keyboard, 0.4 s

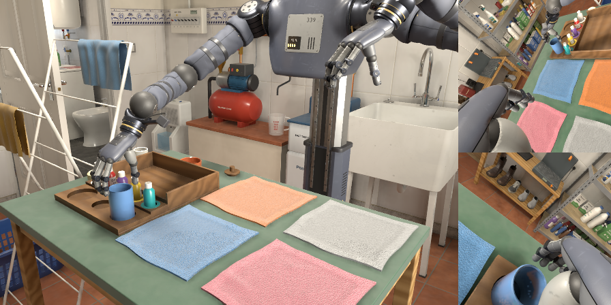R -287 400 938, 0 100 0, -65 0 -76, 77, tips 15 1 124, 21 92 125, 4 93 126, -13 93 122, -27 91 109. L 279 125 884, 0 100 0, 98 0 17, 96, tips 15 12 123, 21 -106 124, 4 -106 125, -13 -107 122, -28 -104 102. Base. Camera 507, 0 32 95, 100 1 0

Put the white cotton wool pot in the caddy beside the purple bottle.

R> a3 r29 w37 e1 x1
